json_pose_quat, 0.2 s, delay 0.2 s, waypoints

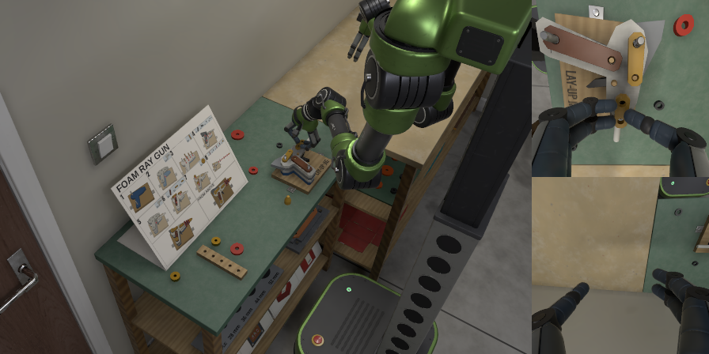R 421 -460 297, 23 -11 -97, -7 99 -13, 86, tips 0 -52 145, 12 52 147, -12 51 146. L 444 -131 80, 5 1 -100, 100 0 5, 8, tips 0 13 130, 12 -12 131, -12 -12 131. Base. Camera -116 1025 1281, 35 -59 -73, -84 -54 3
{"right": {"position": [0.421, -0.460, 0.297], "rotation": [0.115, -0.044, 0.991, -0.058], "gripper": 0.086, "thumb": [0.000, -0.052, 0.145], "index": [0.012, 0.052, 0.147], "middle": [-0.012, 0.051, 0.146]}, "left": {"position": [0.444, -0.131, 0.080], "rotation": [0.017, 0.705, 0.708, 0.021], "gripper": 0.008, "thumb": [0.000, 0.013, 0.130], "index": [0.012, -0.012, 0.131], "middle": [-0.012, -0.012, 0.131]}, "base": [0.000, 0.000, 0.000]}

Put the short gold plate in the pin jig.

{"right": {"position": [0.421, -0.460, 0.298], "rotation": [0.113, -0.046, 0.991, -0.059], "gripper": 0.087, "index": [0.012, 0.051, 0.147], "middle": [-0.012, 0.052, 0.146]}, "left": {"position": [0.445, -0.131, 0.075], "rotation": [0.017, 0.705, 0.709, 0.017], "gripper": 0.000, "thumb": [0.000, 0.009, 0.128], "index": [0.012, -0.011, 0.130], "middle": [-0.012, -0.009, 0.130]}}
